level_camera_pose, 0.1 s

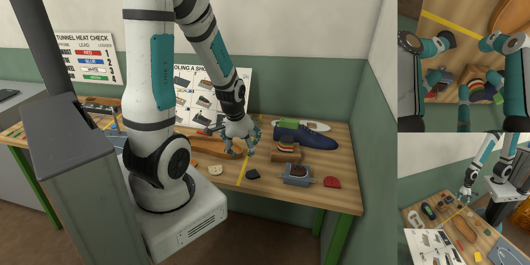R 110 560 761, 18 96 22, 69 -28 66, 71, tips 0 -44 146, 41 -13 146, 25 35 146, -25 35 146, -41 -13 146. Camera 692, -4 54 84, 100 8 0
R527640440518596522569472566071t500500500i500500500m500500500r500500500l500500500

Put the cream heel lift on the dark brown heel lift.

R513643443508599514570485569071i499500500
